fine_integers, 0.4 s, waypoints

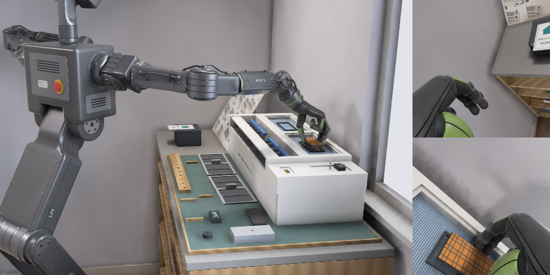R 421 -722 191, -4 -13 -99, 71 -70 6, 35, tips 15 21 124, 24 71 126, 7 72 125, -10 43 56, -22 41 51. L 409 249 249, 1 1 -100, -100 1 -1, 47, tips 15 -16 125, 24 -78 126, 6 -78 126, -10 -40 66, -21 -39 59. Base. Camera -1101 -1437 639, 77 58 -26, 61 -80 1
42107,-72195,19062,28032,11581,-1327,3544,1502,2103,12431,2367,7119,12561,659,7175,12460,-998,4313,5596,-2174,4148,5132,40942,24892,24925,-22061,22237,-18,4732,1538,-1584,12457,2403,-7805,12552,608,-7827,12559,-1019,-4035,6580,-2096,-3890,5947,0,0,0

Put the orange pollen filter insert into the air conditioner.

42145,-71915,18462,27992,11551,-1317,2053,1615,3406,12201,2282,6368,12345,636,6623,12297,-1010,4342,5573,-2111,4060,5212,40886,24887,24955,-22060,22236,-26,4725,1534,-1543,12455,2402,-7865,12552,604,-7900,12567,-938,-3961,6490,-2058,-3887,5939,36,1,3
